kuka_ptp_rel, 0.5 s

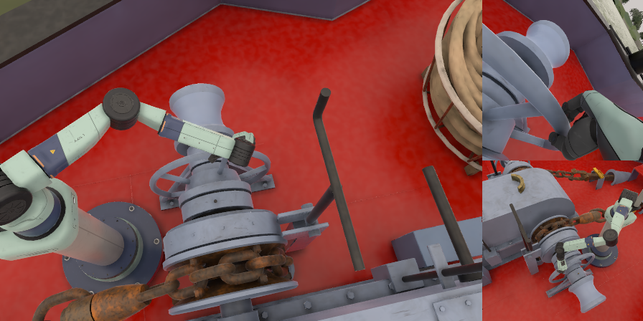R joints -35 99 -71 58 -59 -76 52, 679 154 572, 19 -12 -97, 2 99 -12, 13, tips 22 28 123, 28 51 124, 5 62 126, -13 55 123, -27 53 109. Camera 562 -376 1865, 7 36 -93, 98 -20 0

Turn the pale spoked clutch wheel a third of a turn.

PTP_REL {A1 12.57, A2 5.28, A3 -1.71, A4 -25.01, A5 -4.23, A6 5.05, A7 11.32}
GRIP(0.4)
SET_thumb({thumb_x 1.2, thumb_y 0.1, thumb_z 0.2})
SET_middle({middle_x 0.1, middle_y 1.0, middle_z 1.8})
SET_ring({ring_x 0.6, ring_y -0.9, ring_z -0.4})
